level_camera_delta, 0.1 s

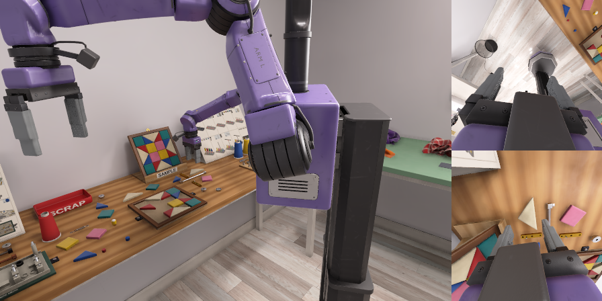R -194 504 1334, 0 100 0, 72 0 -69, 62. L -305 126 467, 0 100 0, 26 0 97, 94. Base. Camera 577, -2 33 94, 100 5 0

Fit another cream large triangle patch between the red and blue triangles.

R499523501500501500500 L500500500 B500500500
